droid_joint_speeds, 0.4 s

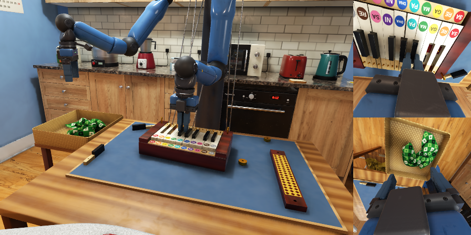R joints -6 35 78 0 -114 36, 623 -160 226, 0 0 -100, -50 -87 0, 94. L joints 22 -5 110 0 -105 9, 380 337 90, 0 0 -100, 52 -85 0, 11. Torso joints 767. Base. Camera 886 913 401, -60 -73 -33, -78 63 3

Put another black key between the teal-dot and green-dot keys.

[0.00, 0.00, 0.00, 0.00, 0.00, 0.00, 0.00, 0.00, 0.00, 0.00, 0.00, 0.00, 0.00, 0.72, 0.000, 0.000, 0.000, 0.000]
